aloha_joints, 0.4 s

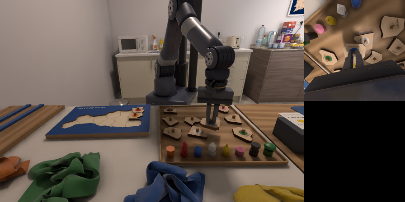R joints -44 40 77 0 64 31, 416 348 873, -1 0 -100, 22 -98 0, 10. Torso joints 421. Base. Camera 944 394 1170, -80 -45 -40, -47 88 -4
[-0.771, 0.696, 1.341, 0.005, 1.109, 0.548, 0.10, 0.421, 0.000, 0.000, 0.000]

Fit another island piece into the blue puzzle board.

[-0.647, 0.622, 1.451, 0.008, 1.070, 0.998, 0.00, 0.421, 0.000, 0.000, 0.000]
